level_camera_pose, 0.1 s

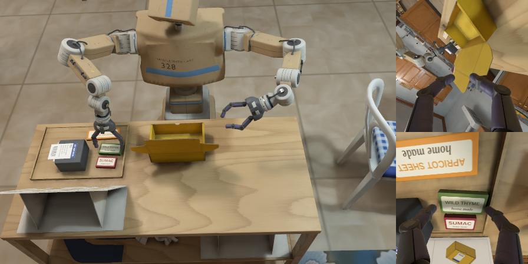R -443 1279 865, -3 97 -24, 100 1 -8, 97, tips 0 -59 147, 0 54 148. L 69 1080 837, -90 40 -16, 40 64 -65, 28, tips 0 23 146, 0 -22 147. Base. Camera 2163, -3 81 59, 100 4 0
R389820466497597476600501492097t500500500i500500500 L517770459410540484540564435028t500500500i500500500 B500500500

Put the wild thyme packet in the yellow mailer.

R389823466497597476600501492108t500496499i500508498
